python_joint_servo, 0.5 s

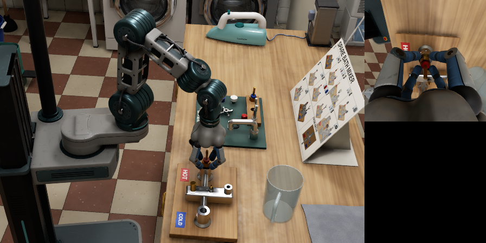R joints 0 35 -3 129 0 54 19, 452 -154 94, 0 0 -100, 60 -80 0, 35, tips 0 -27 157, 26 0 157, 0 27 158, -27 0 158. Torso joints 579. Base. Camera 187 -1316 1221, 12 77 -63, 99 -13 3
arm.servo_j([-0.007, 0.606, -0.055, 2.253, 0.002, 0.945, 0.326])
arm.gripper.move(0.035)
arm.move_thumb(0.000, -0.027, 0.157)
arm.move_index(0.026, 0.000, 0.157)
arm.move_middle(0.000, 0.027, 0.158)
arm.move_ring(-0.027, 0.000, 0.158)
torso.move(0.579)
base.move(0.000, 0.000, 0.000)

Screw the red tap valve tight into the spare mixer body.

arm.servo_j([0.137, 0.385, -0.101, 2.301, 0.001, 0.941, -0.800])
arm.move_index(0.027, 0.000, 0.157)
